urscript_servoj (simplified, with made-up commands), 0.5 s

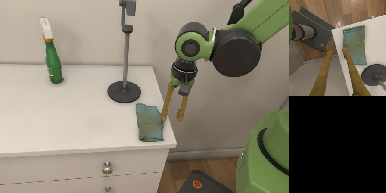R joints -22 4 149 0 89 70, 394 142 38, 0 1 -100, 74 67 1, 35. Torso joints 169. Camera 221 599 491, 41 -66 -63, -80 -60 10
servoj([-0.3847, 0.0747, 2.6023, 0.0019, 1.5533, 1.2155])
rq_move(161)
set_torso([0.169])

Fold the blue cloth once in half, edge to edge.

servoj([-0.4518, 0.0424, 2.3617, -0.0074, 1.5579, 1.2826])
rq_move(1)
